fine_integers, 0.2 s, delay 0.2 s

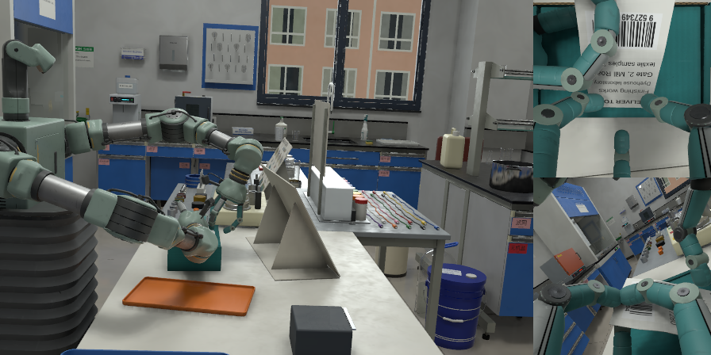R 456 151 990, -27 96 10, 43 22 -88, 0, tips 0 -9 131, 7 1 132, -6 4 133. L 550 164 955, -37 -4 -93, -55 82 19, 46, tips 0 31 147, 27 -15 146, -26 -16 147. Base. Camera 638 -1428 1389, 3 98 -17, 100 -3 5
45617,15125,99010,-13613,-5510,-1772,0,0,-857,13140,743,120,13189,-584,375,13287,55045,16421,95492,8458,-26334,-1120,4565,0,3120,14667,2673,-1516,14640,-2631,-1553,14653,0,0,0

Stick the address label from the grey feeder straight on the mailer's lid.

45558,15108,98625,-13618,-5511,-1774,0,0,-549,12945,88,59,12738,-23,-281,12734,54691,16413,94501,8454,-26336,-1109,4595,0,3115,14670,2729,-1509,14672,-2656,-1577,14662,2,2,-4
